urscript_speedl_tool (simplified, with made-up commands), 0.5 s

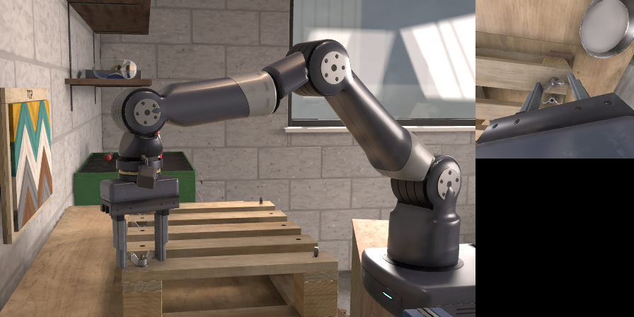R -148 256 814, 0 100 0, -83 0 -56, 53. Base. Camera 403, 0 13 99, 100 -1 0

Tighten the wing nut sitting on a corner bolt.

speedl(in_tool([0.000, 0.000, 0.000, -0.01, -0.01, 0.00]), a=5)
rq_move(192)
set_base([0.000, 0.000, 0.000])
